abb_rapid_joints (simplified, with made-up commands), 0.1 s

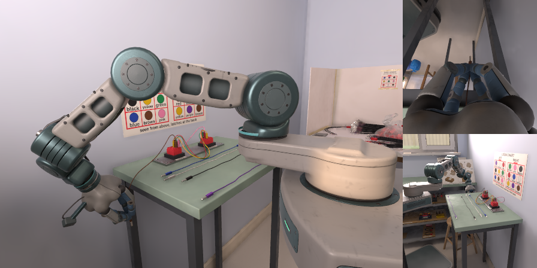R joints 24 -46 70 69 47 57 52, 603 -86 755, -22 -51 -83, 42 -82 39, 3, tips 0 -11 159, 10 0 160, 0 11 161, -11 0 162. Torso joints 578. Base. Camera 239 434 1120, 22 -95 -22, -98 -22 -4
MoveAbsJ [24.4,-45.6,70.0,68.7,47.1,57.1,52.1], v10, fine, tool0;
g_MoveTo 3.1;
Set_thumb [0.0,-10.6,159.4];
Set_index [10.1,0.0,160.3];
Set_middle [0.0,11.5,161.4];
Set_ring [-11.5,0.0,161.6];
Set_torso [578.5];
Set_base [0.0,0.0,0.0];

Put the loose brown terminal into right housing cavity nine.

MoveAbsJ [25.8,-49.1,60.6,75.4,49.5,57.6,46.9], v400, fine, tool0;
g_MoveTo 0.0;
Set_thumb [0.0,1.4,153.4];
Set_index [-7.9,0.0,151.3];
Set_middle [0.0,-4.5,151.4];
Set_ring [6.5,0.0,151.6];
Set_base [0.1,0.0,0.0];
